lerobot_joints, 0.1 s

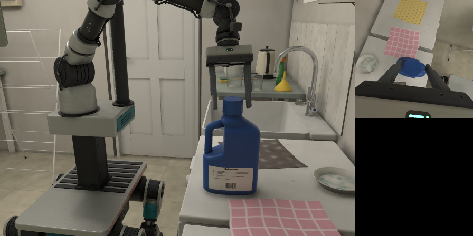R joints -60 35 31 79 -45 68 95, 224 580 273, 41 10 -91, 15 -99 -4, 82. Torso joints 248. Camera 1060 571 504, -94 -17 -31, -17 99 -2
{"j1.pos": -60.2, "j2.pos": 35.3, "j3.pos": 31.3, "j4.pos": 79.4, "j5.pos": -44.9, "j6.pos": 67.9, "j7.pos": 94.5, "grip.pos": 64, "t1.pos": 248.4}

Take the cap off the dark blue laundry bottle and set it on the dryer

{"j1.pos": -65.4, "j2.pos": 40.2, "j3.pos": 27.8, "j4.pos": 70.4, "j5.pos": -44.0, "j6.pos": 77.7, "j7.pos": 102.7, "grip.pos": 64, "t1.pos": 248.4}
